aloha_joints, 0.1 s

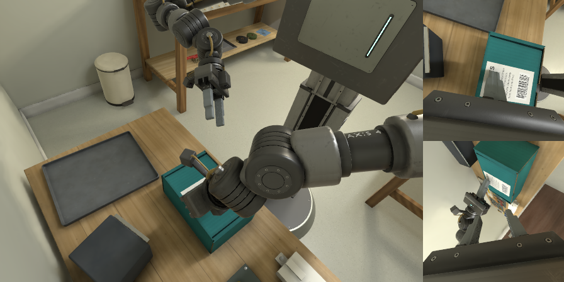R joints 46 54 -60 141 -30 -38 25, 460 -113 1045, 59 69 -42, -64 8 -77, 50. L joints 95 5 -118 68 -38 28 -112, 606 -30 952, -7 -50 -87, -99 13 0, 0. Torso joints 780. Base. Camera 815 157 1468, -52 -40 -75, -68 73 8
[1.652, 0.093, -2.055, 1.187, -0.656, 0.497, -1.956, 0.00, 0.811, 0.937, -1.054, 2.454, -0.526, -0.664, 0.430, 0.46, 0.780, 0.000, 0.000, 0.000]

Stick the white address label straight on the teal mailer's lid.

[1.702, 0.145, -2.035, 1.260, -0.678, 0.496, -1.935, 0.11, 0.812, 0.935, -1.055, 2.457, -0.527, -0.669, 0.432, 0.46, 0.780, 0.000, 0.000, 0.000]
